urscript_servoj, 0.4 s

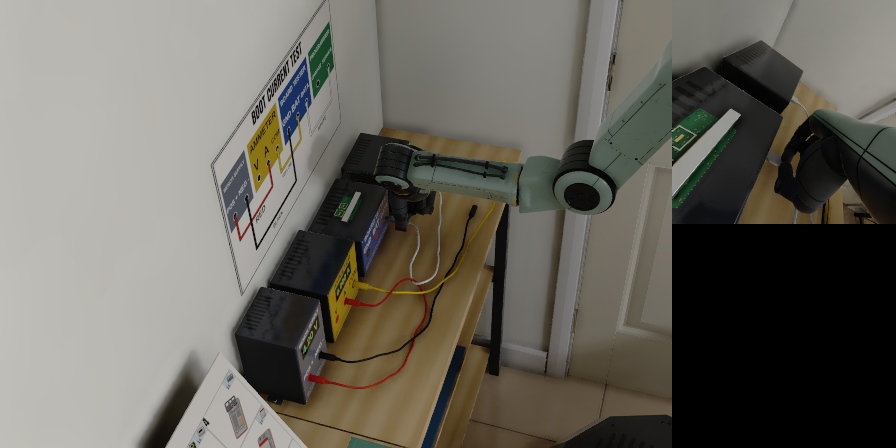R joints -9 20 66 -30 -87 95, 625 -10 39, 1 13 -99, 11 -99 -13, 0, tips 22 50 129, 25 67 131, 8 55 76, -14 52 66. Torso joints 814. Base. Camera -58 1184 1389, 42 -58 -70, -85 -51 -8
servoj([-0.1552, 0.3551, 1.1548, -0.5197, -1.5158, 1.6558])
rq_move(255)
set_thumb([0.022, 0.050, 0.129])
set_index([0.025, 0.067, 0.131])
set_middle([0.008, 0.055, 0.076])
set_ring([-0.014, 0.052, 0.066])
set_torso([0.814])
set_base([0.000, 0.000, 0.0000])

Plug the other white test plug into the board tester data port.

servoj([-0.1587, 0.3914, 1.1016, -0.5203, -1.5007, 1.6588])
set_thumb([0.024, 0.064, 0.120])
set_index([0.027, 0.054, 0.123])
set_ring([-0.014, 0.052, 0.067])
set_base([0.000, 0.000, 0.0001])
